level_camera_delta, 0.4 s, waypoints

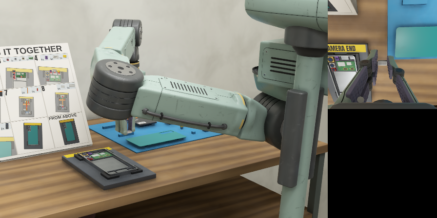R -86 404 1329, 0 100 0, 82 0 58, 18. Base. Camera 477, 1 26 97, 100 -3 0

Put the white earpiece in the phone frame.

R438510449499500501496 B500500500
